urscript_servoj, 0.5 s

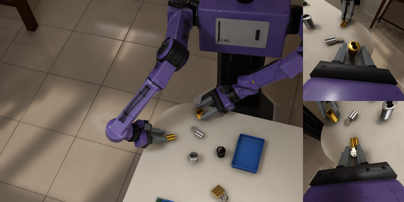R joints 108 -10 -42 70 117 -132 77, 515 -252 20, -35 67 -65, 93 35 -14, 21. L joints 122 4 41 128 -31 53 128, 387 -116 27, 44 -79 -43, -87 -48 0, 42. Torso joints 636. Camera 1318 47 1509, -53 -21 -82, -21 97 -11
servoj([1.8805, -0.1659, -0.7257, 1.2153, 2.0500, -2.3098, 1.3520]) # right
rq_move(197) # right
servoj([2.1270, 0.0641, 0.7206, 2.2351, -0.5390, 0.9175, 2.2404]) # left
rq_move(141) # left
set_torso([0.636])

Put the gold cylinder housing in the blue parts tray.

servoj([2.0210, -0.2209, -0.7127, 1.4155, 2.1315, -2.3132, 1.3403]) # right
rq_move(201) # right
servoj([2.1218, 0.0627, 0.7184, 2.2317, -0.5431, 0.9192, 2.2402]) # left
set_torso([0.638])
